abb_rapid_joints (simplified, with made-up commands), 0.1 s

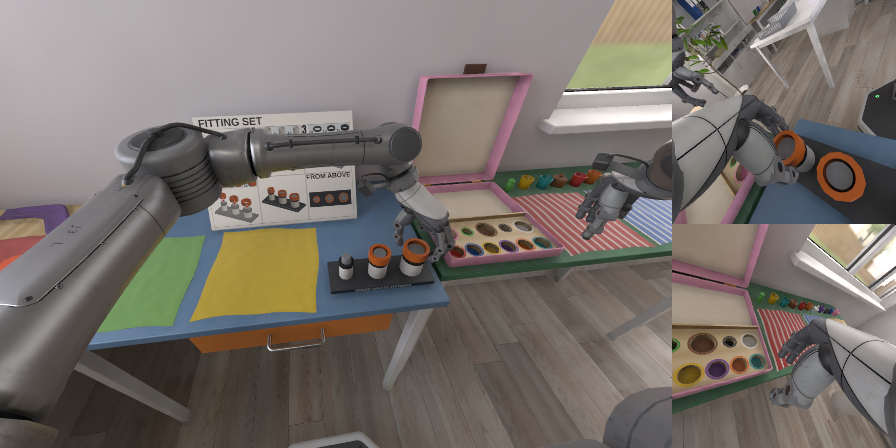R joints 115 122 -112 114 -110 72 -118, 442 -581 907, 0 0 -100, 71 -71 0, 50, tips 13 17 134, 25 84 135, 7 84 135, -11 44 71. L joints 94 13 -72 86 118 -62 -44, 478 -240 845, 0 0 -100, 63 78 0, 59, tips 13 -14 134, 26 -88 135, 6 -90 135, -11 -45 68. Torso joints 544. Base. Head -8 42. Camera 137 -15 1250, 73 -10 -67, -14 -99 0
T_ROB_R: MoveAbsJ [114.9,121.9,-112.0,114.4,-109.9,71.7,-118.5], v10, fine, tool0;
T_ROB_R: g_MoveTo 50.4;
T_ROB_R: Set_thumb [13.1,17.3,133.8];
T_ROB_R: Set_index [25.4,83.9,135.3];
T_ROB_R: Set_middle [6.9,83.8,135.1];
T_ROB_R: Set_ring [-10.5,43.6,70.9];
T_ROB_L: MoveAbsJ [94.1,13.5,-72.1,86.1,117.5,-62.2,-44.3], v10, fine, tool0;
T_ROB_L: g_MoveTo 59.1;
T_ROB_L: Set_thumb [12.5,-13.6,133.9];
T_ROB_L: Set_index [25.5,-88.3,135.3];
T_ROB_L: Set_middle [6.5,-89.6,135.3];
T_ROB_L: Set_ring [-11.0,-45.1,67.5];
Set_torso [544.2];
Set_base [0.0,0.0,0.0];
Set_head [-8.0,41.9];

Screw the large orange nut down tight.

T_ROB_R: MoveAbsJ [114.9,122.0,-111.9,114.5,-109.9,71.7,-118.4], v10, fine, tool0;
T_ROB_R: g_MoveTo 50.7;
T_ROB_R: Set_thumb [13.3,16.6,133.8];
T_ROB_R: Set_middle [7.5,84.3,135.3];
T_ROB_R: Set_ring [-10.5,43.6,70.6];
T_ROB_L: MoveAbsJ [97.6,18.7,-79.8,97.2,106.6,-46.3,-17.1], v500, fine, tool0;
T_ROB_L: g_MoveTo 56.4;
T_ROB_L: Set_thumb [12.5,-14.6,133.9];
T_ROB_L: Set_index [25.3,-86.7,135.8];
T_ROB_L: Set_middle [6.5,-87.1,135.2];
T_ROB_L: Set_ring [-11.0,-43.5,69.8];
Set_head [-7.8,41.8];
